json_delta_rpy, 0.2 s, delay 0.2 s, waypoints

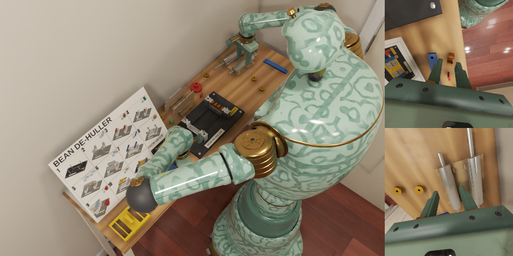R 455 -348 64, -1 0 -100, 98 -20 -1, 47. L 303 251 55, -1 0 -100, -89 46 0, 29. Base. Camera -138 708 1286, 36 -42 -83, -76 -65 0

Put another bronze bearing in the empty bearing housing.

{"right": {"position": {"x": 3.5, "y": -10.2, "z": 0.0}, "rotation": {"roll": -0.3, "pitch": -0.3, "yaw": 2.7}}, "left": {"position": {"x": -0.6, "y": 0.6, "z": -0.8}}, "base": {"forward": 0.2, "left": 0.0, "turn_left": 0.0}}
